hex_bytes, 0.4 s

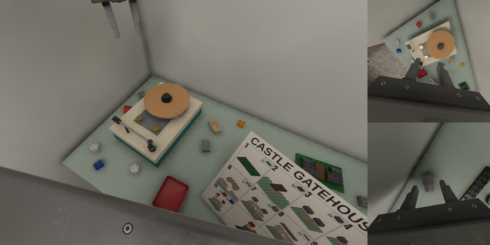R 739 577 154, 20 98 6, 29 0 -96, 54. L -147 222 445, 0 100 0, 95 0 31, 42. Base. Camera 626, 0 82 57, 100 0 0

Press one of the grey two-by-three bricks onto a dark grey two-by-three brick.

80180081280080080081D8008008008008008009D8800800800
